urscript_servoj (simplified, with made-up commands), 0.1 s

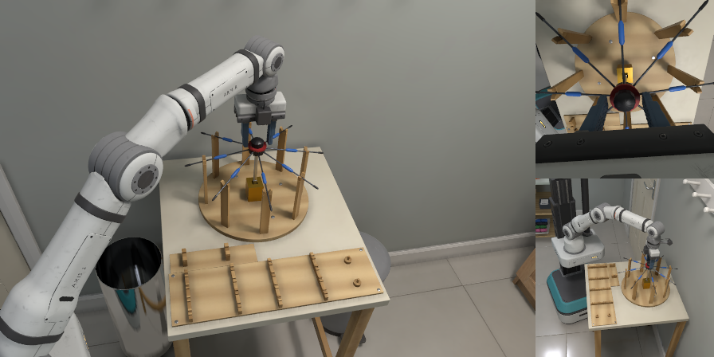R joints -22 43 43 0 95 128, 676 249 200, 0 0 -100, 96 -27 -1, 50. Torso joints 285. Camera 235 -482 880, 40 61 -69, 87 -50 6
servoj([-0.3820, 0.7441, 0.7508, 0.0052, 1.6498, 2.2309])
rq_move(140)
set_torso([0.285])

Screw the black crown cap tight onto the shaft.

servoj([-0.3819, 0.7497, 0.7150, 0.0052, 1.6797, 2.2307])
